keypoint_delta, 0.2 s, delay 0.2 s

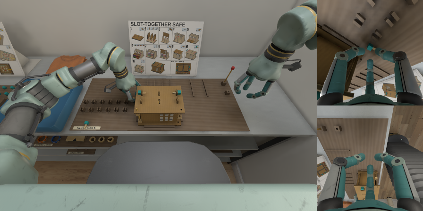R 335 362 325, 0 100 0, -50 0 -86, 27, tips 0 -22 146, 18 11 146, -19 11 146. L -137 506 421, 13 99 2, -92 12 36, 29, tips 0 22 147, 20 -11 147, -19 -11 146. Base. Head 0 54. Camera 559, 0 82 58, 100 0 0

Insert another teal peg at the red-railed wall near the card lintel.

R500500500502500504498500496t500500500i500500500m500500500 L501521500499500502500500503t500500500i500500500m500500500 B500500500
